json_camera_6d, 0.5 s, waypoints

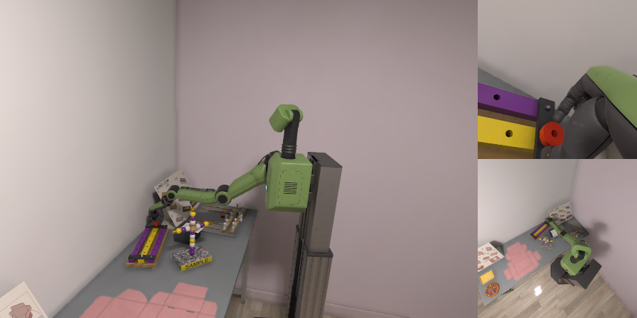R -479 364 1676, -6 96 26, -95 -13 27, 21, tips 14 21 124, 16 69 125, 7 45 69, -10 42 62. Base. Camera 895, 6 -96 -26
{"arm": {"position": [-0.479, 0.364, 1.676], "rotation": [-0.293, 0.232, -0.928, -0.954, -0.132, 0.268], "gripper": 0.021, "thumb": [0.014, 0.021, 0.124], "index": [0.016, 0.069, 0.125], "middle": [0.007, 0.045, 0.069], "ring": [-0.010, 0.042, 0.062]}, "base": [0.000, 0.000, 0.000]}

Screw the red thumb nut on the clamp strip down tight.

{"arm": {"position": [-0.479, 0.364, 1.676], "rotation": [-0.293, 0.232, -0.928, -0.954, -0.131, 0.269], "gripper": 0.001, "thumb": [0.002, 0.036, 0.124], "index": [0.030, 0.055, 0.123], "middle": [0.007, 0.045, 0.069], "ring": [-0.010, 0.042, 0.062]}, "base": [0.000, 0.000, 0.000]}
